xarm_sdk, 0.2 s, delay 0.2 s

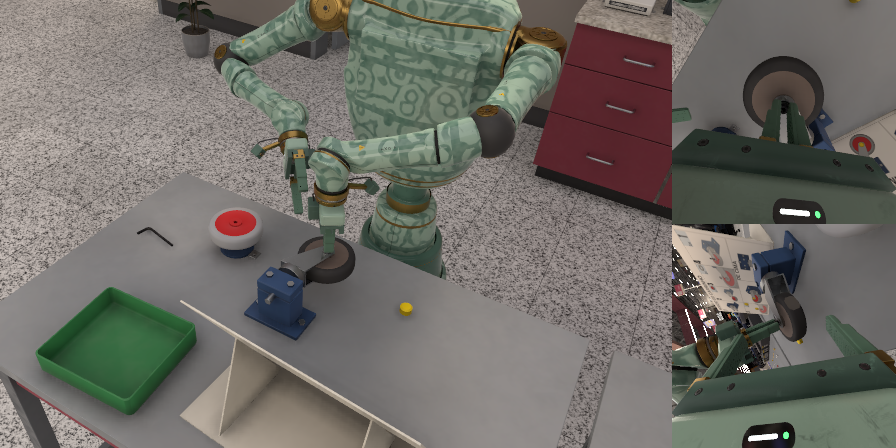R 399 -131 154, 70 53 -48, -38 -29 -88, 110. L 477 -20 128, 0 1 -100, 86 52 0, 10. Base. Camera 1342 373 966, -71 -31 -64, -44 89 6
right.set_servo_cartesian([398.9, -131.1, 154.0, -118.6, 0.1, -52.9])
right.set_gripper_position(850)
left.set_servo_cartesian([477.3, -20.3, 127.5, 179.9, -0.4, 121.1])
left.set_gripper_position(80)
base.move(0.0, 0.0, 0.0)

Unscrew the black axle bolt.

right.set_servo_cartesian([399.3, -132.0, 153.6, -118.6, 0.1, -52.9])
left.set_servo_cartesian([479.4, -24.1, 127.2, 179.8, 0.2, 171.3])
left.set_gripper_position(3)
base.move(0.3, 0.1, 0.0)
